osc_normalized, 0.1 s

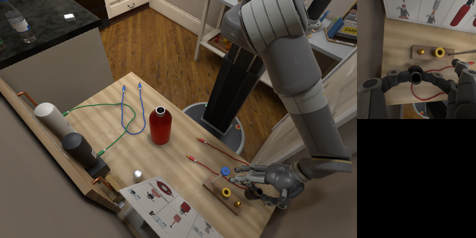R 492 372 93, 33 -18 -93, -4 -98 18, 21, tips 0 -25 157, 30 95 176, 0 19 159, -30 95 176. Camera 816 195 792, -46 -29 -84, -63 77 8

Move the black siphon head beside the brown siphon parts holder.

[0.019, 0.039, -0.059, 0.000, 0.000, 0.000, 0.91, 0.000, 0.000, 0.000, 0.000, 0.000, 0.000, 0.000, 0.000, 0.000, 0.000, 0.000, 0.000]
